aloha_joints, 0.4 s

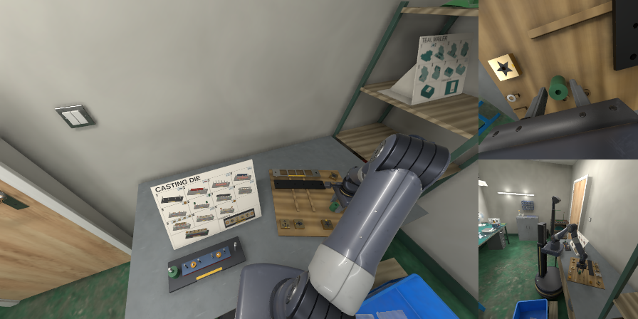R joints 29 54 81 -1 45 -127, 490 -245 44, -1 -1 -100, 99 14 -1, 46. Torso joints 537. Base. Head 9 45. Camera 22 165 765, 70 11 -71, 16 -99 0
[0.514, 0.949, 1.413, -0.015, 0.778, -2.217, 0.42, 0.537, 0.000, 0.000, 0.000, 0.156, 0.785]

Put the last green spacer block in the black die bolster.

[0.516, 0.956, 1.411, -0.011, 0.775, -2.221, 0.42, 0.537, 0.000, 0.000, 0.000, 0.157, 0.785]
